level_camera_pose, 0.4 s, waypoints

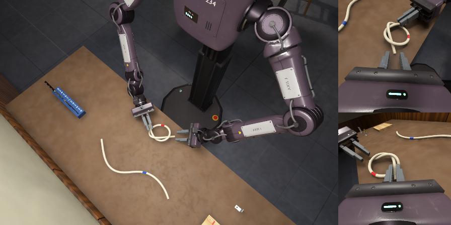R -92 1069 346, 35 33 -87, -94 13 -33, 8. L 55 1063 299, -78 61 14, 18 0 98, 28. Base. Camera 1943, 1 93 37, 100 -1 0
R477767336535533413406513467008 L514766325422561514518500598028 B500500500

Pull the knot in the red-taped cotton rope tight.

R477769337536534413407513467000 L509768326422562512515500599027
